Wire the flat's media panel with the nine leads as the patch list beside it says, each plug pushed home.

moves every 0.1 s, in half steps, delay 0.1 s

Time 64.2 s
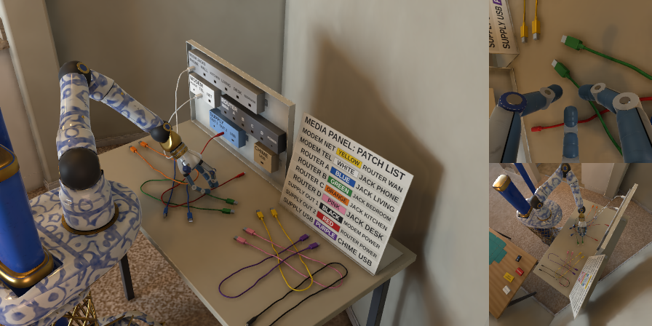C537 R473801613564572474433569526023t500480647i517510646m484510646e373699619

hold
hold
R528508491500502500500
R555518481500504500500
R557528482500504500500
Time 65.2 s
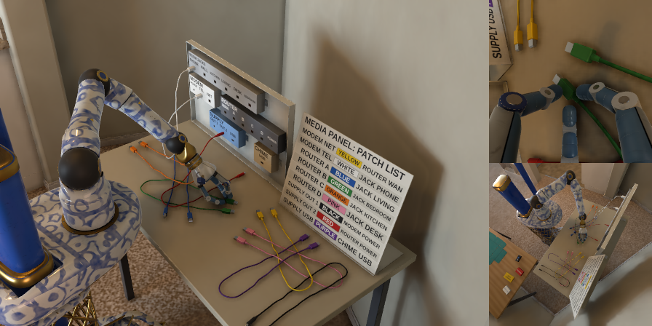C537 R485809609564572473434570528020t500480647i516507645m484507645e386708623

Ri501507503m499506503
Ri501510504m499509504
Ri490502501m510501501
Ri484497492m516496492
Ri485497492m515497492
Ri494500496m507500496
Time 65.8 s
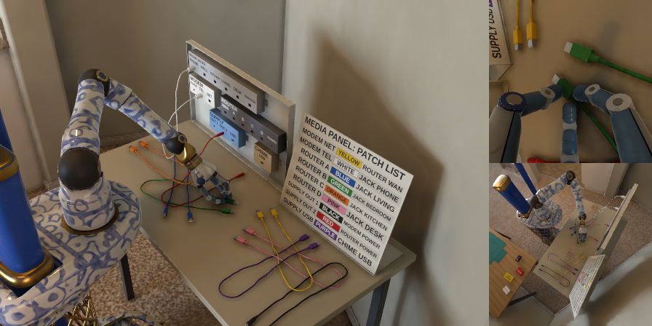C537 R485810609564572473434570528011t500481647i509505646m491505646e386708623

Ri494502498m506502497
hold
Ri495502499
hold
hold
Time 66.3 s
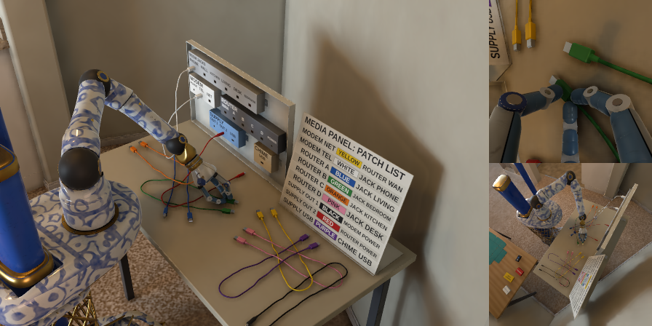C537 R485810609564572473434570528010t500481647i509504644m491505644e386708624

hold
Ri487493491m513493491
hold
hold
Ri487497493m513498493
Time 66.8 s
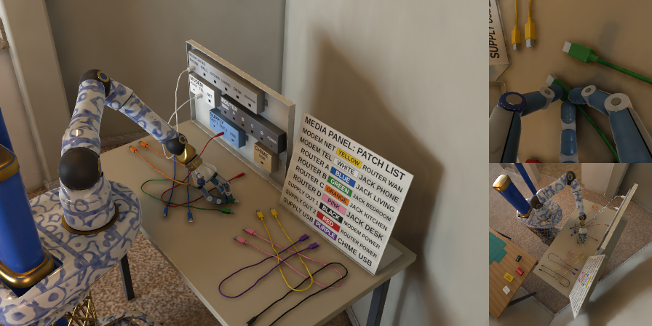C537 R485810609564572473434569528009t500480647i509501643m491501642e386708624

Rt500502499i487498493
Rt500503499
hold
hold
hold
R501466498500496500500
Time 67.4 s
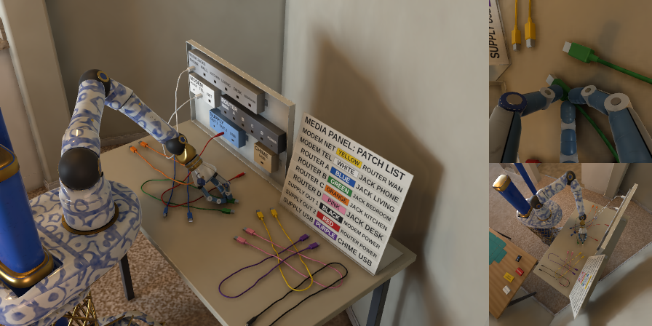C537 R485810609564572473434569528008t500481647i509501643m491501642e386708624

R502430501500488500500
R499408513499476502500
R500396532499466502500
R499394553499458502500
R498398571499450502500
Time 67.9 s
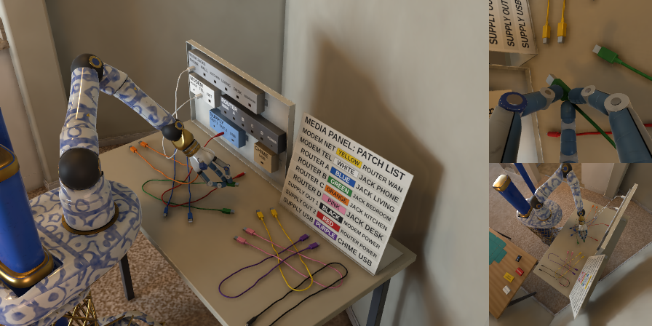C537 R485791612567573484429569516008t500481647i509501643m491502643e384690617

R499402581498446503500
R500406583498446503500
R504410585499444502500
R505418584499444502500
R510454575499448502500
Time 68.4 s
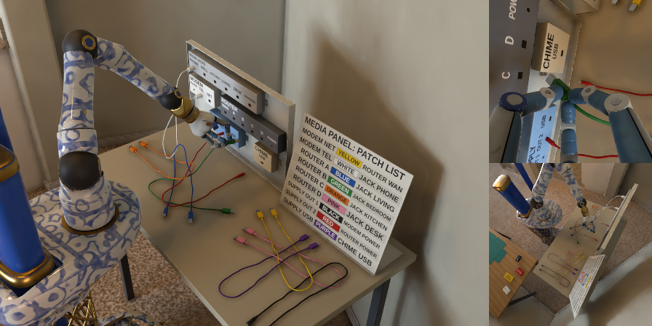C537 R485765635565575516428566479008t500481647i508501643m491502643e389664599

R515500562499454502500t500499501
R517536542502468501500
R515550518502482501500t500498501
R506536506t500498500
Rt500499499
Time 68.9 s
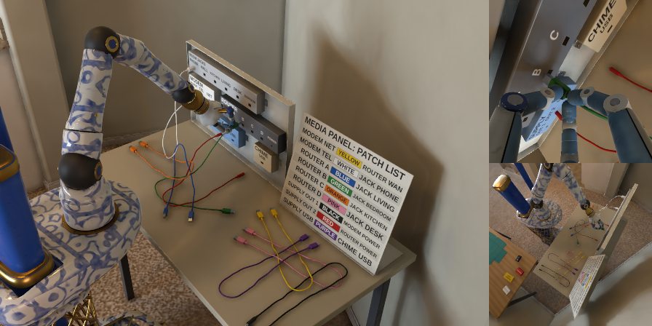C537 R488766649555576536440565454006t500481647i507501642m493502642e406661593

Rt500500498
hold
hold
hold
hold
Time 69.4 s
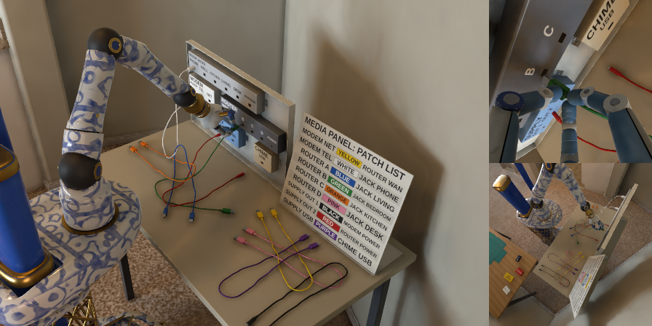C537 R488767649554576537440565454006t500480645i507501642m493502642e407662594

R502500501497502512500
R503498502494506522500e567486456
R507492500495510525500
R501494503495508525500
R501494503497504517500
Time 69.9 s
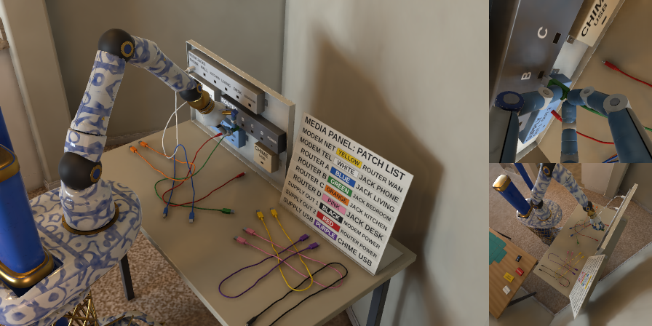C537 R489768649546583532430556455006t500480645i507501642m493502642e417660587

hold
hold
hold
R506498501499500502500
R508498502498500503500
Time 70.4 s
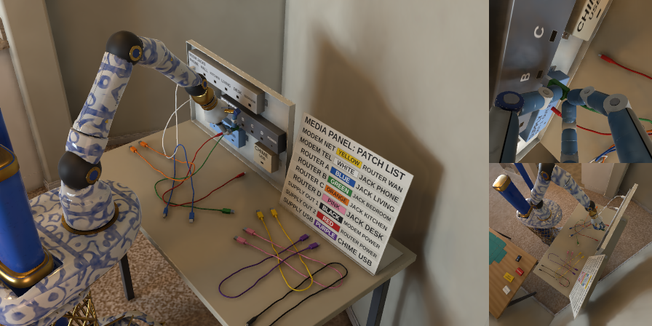C537 R488767650540587530426550455006t500480645i507501642m493502642e422660584

R509500505498500503500
R508500507
R509500505
R509498505
R509496508t500501502
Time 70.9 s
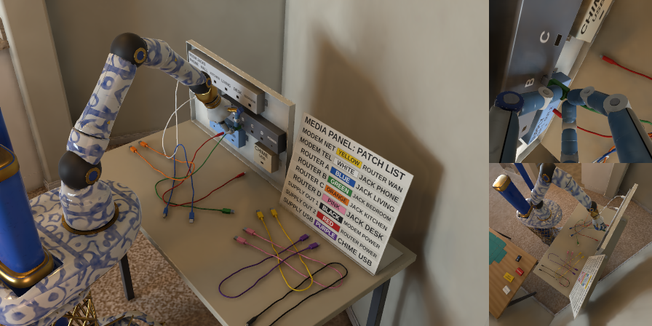C537 R491767651538588529425548455006t500480645i507501642m493502642e424662584

R513496510
R515496511i489496493
R516496512m510495493
R518496513
R518496513i488492492m510491493
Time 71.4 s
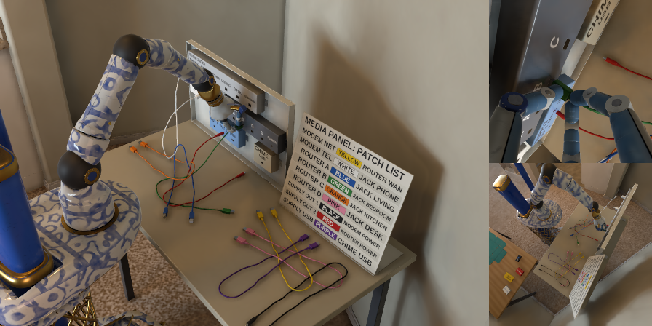C537 R493766653538588528424547455008t500481647i507505643m494506642e426663585

R515498511
hold
hold
hold
hold
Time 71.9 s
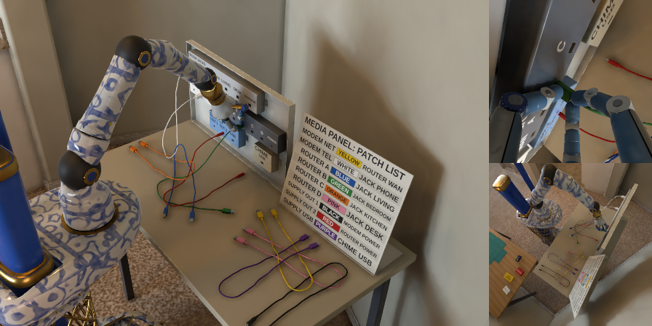C537 R494766654538588528424547455009t500481647i507506643m493507643e427664585

Ri491493494m507493495
Ri506504499m494504499
hold
Rt500500499i507503499m493503499
Rt500496500i507503499m492502499
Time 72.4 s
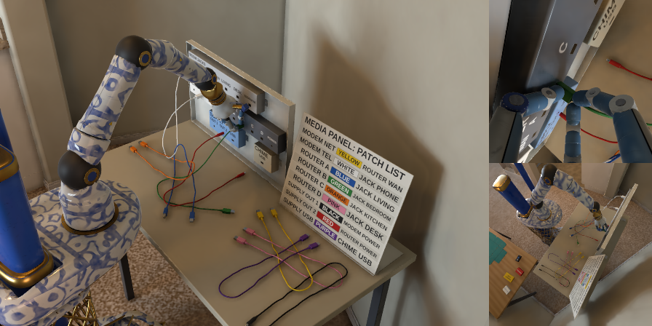C537 R495766654538588529425548455012t500483646i510508642m491509642e427664585

Rt500493500i506503500m493503500
Rt500489502i503502501m496502501
Rt500486503m499501501
Rt500485504
Rt500485504
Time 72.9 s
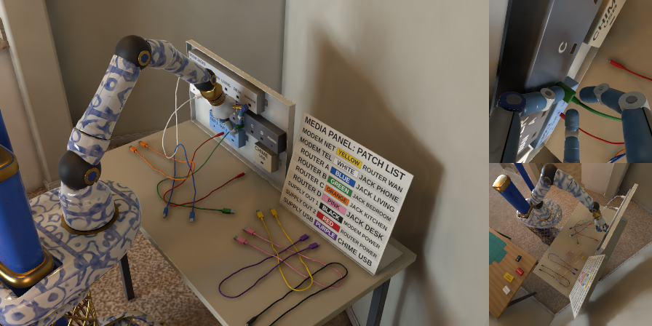C537 R494766654539587529425549455024t500482645i517511642m483512642e427664585

Rt500486505
Rt500489505
Rt500492504
R507494504t500497502
R496472495501498498500t500499500
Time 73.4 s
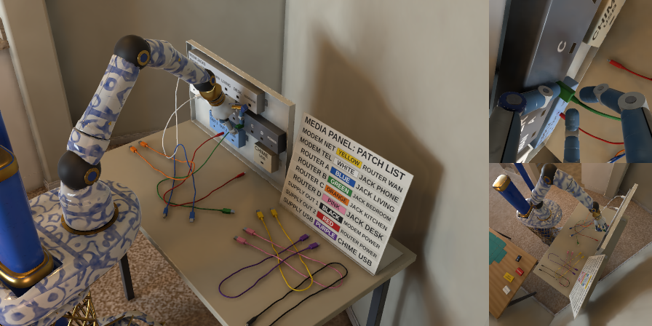C537 R494766654539587530425549455026t500478649i517511643m484512642e426663585

R486450480501496494500t500502497
R494456446501498491500t500503496
R511480416500502488500t500504497i500499502m500499502
R532508401496502486500m501498502
R543528398494502487500t500501500i499498502m502497502
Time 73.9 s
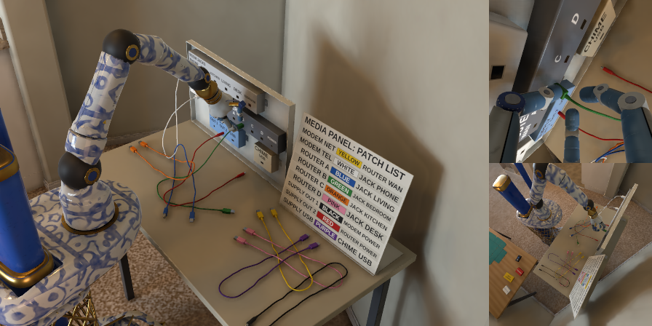C537 R494758643545584531429555455024t500480646i517511643m484512642e420656577

R548536398493502489500t500500501i500499502m501498502
R548538398494504490500m500499503
R548538398496504491500m499500502
R549536399498504492500
R549536399499504495500
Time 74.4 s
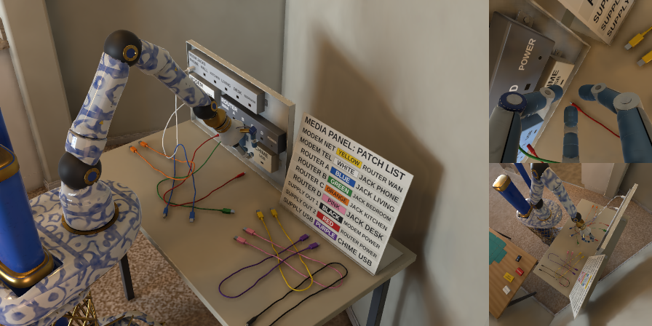C537 R507767615554580526434560454023t500481647i517510646m484510646e424656575

R548536398500504496500
R549538396502504497500e559520467
R549536399502502497500e561522459
R549536399505502496500e562528453
R548536398506502497500
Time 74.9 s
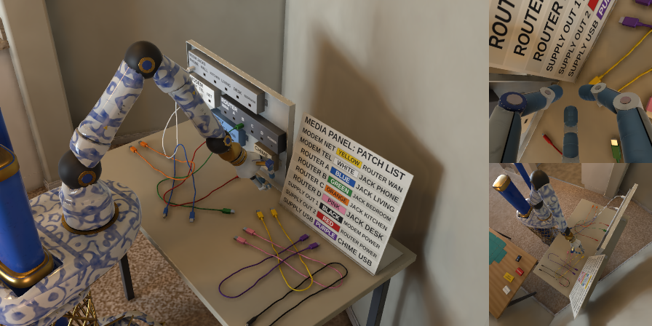C537 R520777587558577525435563456023t500481647i517510646m484510646e438661567

R549536396506502497500
R549538396509500496500
R550538397509498496500
R548538401509496496500
R543542414509496496500
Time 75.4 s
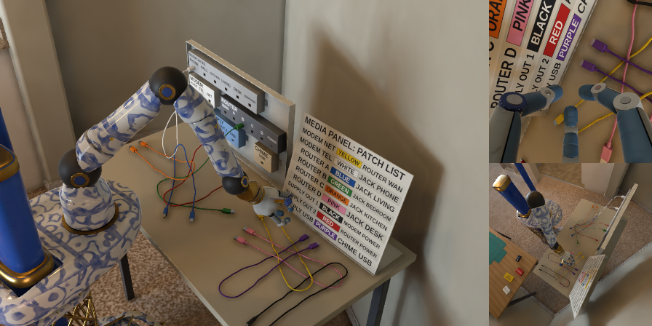C537 R534787559560574530437567461023t500481647i517510646m484510646e455671551

R537546436507494495500e542558443
R529550466504492498500
R519548490503492499500
R509528505
R502508501
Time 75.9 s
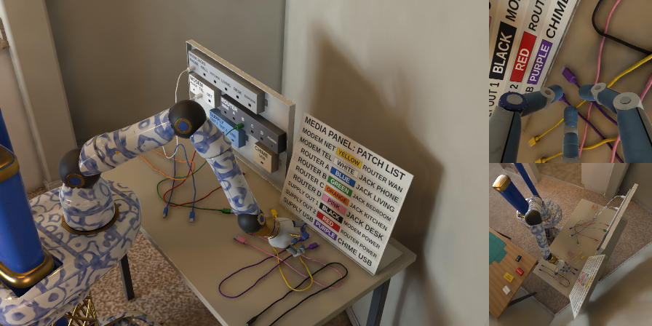C537 R543800545559571539441570461023t500481647i517510646m484510646e466687538

hold
R500500500
hold
hold
R520508514502502501500
R535518527502506501500
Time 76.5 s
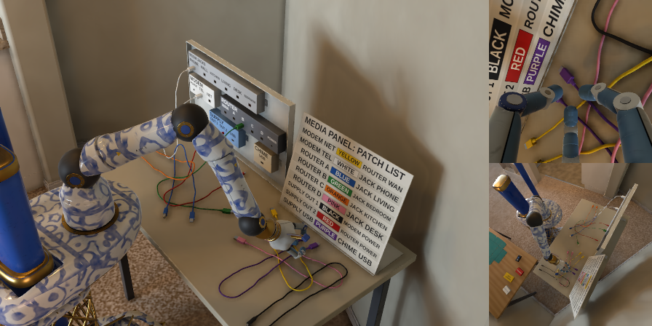C537 R543802545559571539441571461023t500481647i517510646m484510646e466688538

R534528525
R521530515
R512528507498502499500
R506520506
R501510503
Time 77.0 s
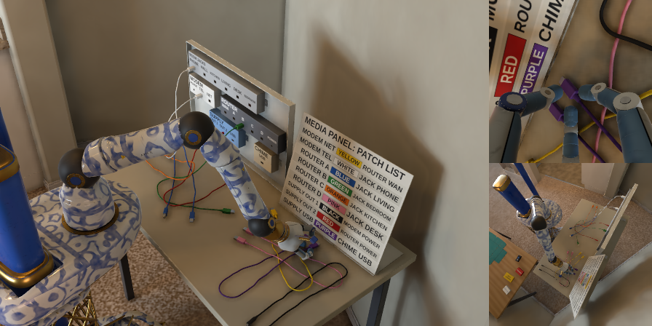C537 R550809550560571537440570463023t500481647i517510646m484510646e470696541

hold
Ri499501502m499501501
R500502500i499503502m499503502
Ri499504503m498504503
Ri500506502m498505502
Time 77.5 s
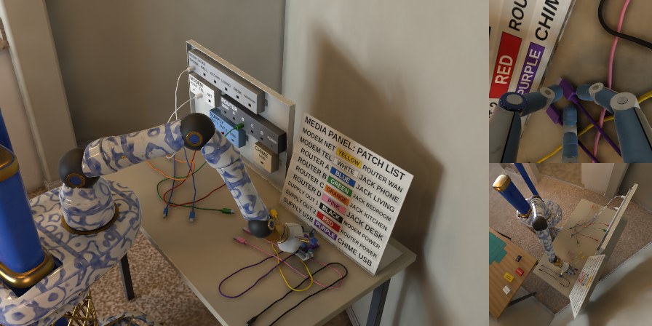C537 R550810550560571537440571463021t500481647i516508647m484508647e470697542

R502506501i501507502m498506502
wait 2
R499508502t500504500i498499499m503499499
Ri486492493m514493493
hold
Ri489494494
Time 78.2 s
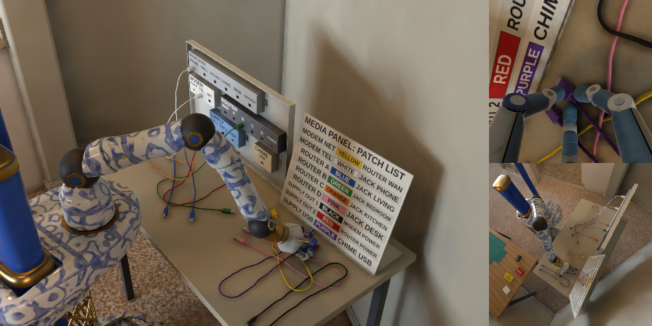C537 R550810550560571537440571463009t500484647i509505645m490505644e470697542

Ri492497496
Ri491497495m508498496
Ri490497494m509498496
Ri490496494m510497496
hold
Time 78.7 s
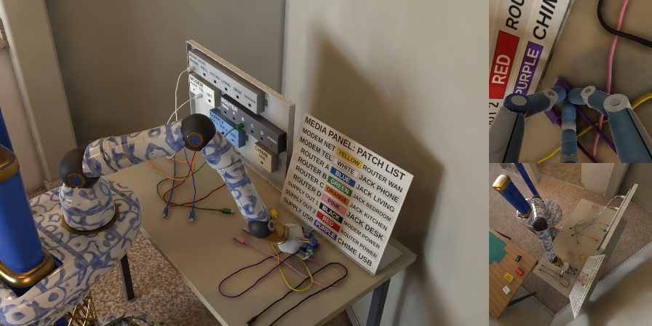C537 R550811550560571537440571463006t500485647i508502643m491502643e470697542

Rm509498496
hold
hold
Ri485497491m515496491
hold
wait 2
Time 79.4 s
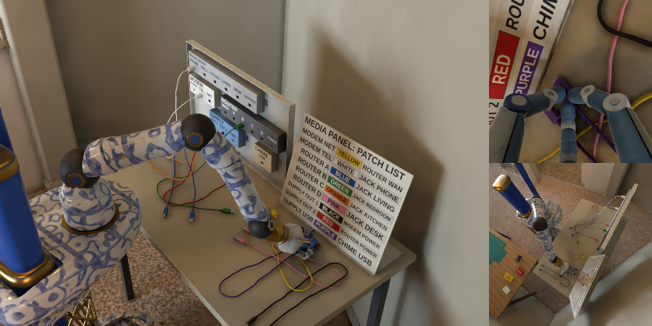C537 R550811550560571537440571463006t500484647i508500643m492501643e470697542

Rt500501499m514497492
hold
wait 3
R501468498
R500436500501498498500
R490420513503496499500
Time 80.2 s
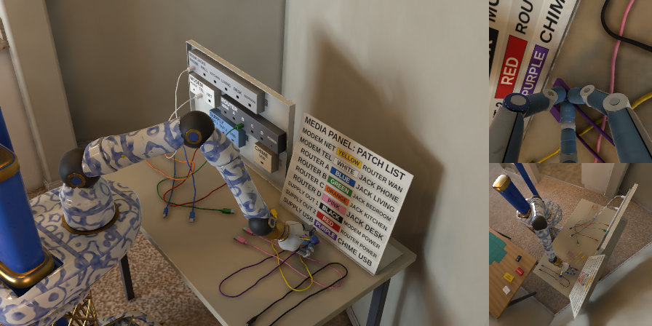C537 R550806550560571537440571463005t500485646i508500643m492501643e470695542

R480416535503494499500
R461434563502492497500
R445456586502492497500
R438470596503490499500e466456535
R436474599504490498500e466460538
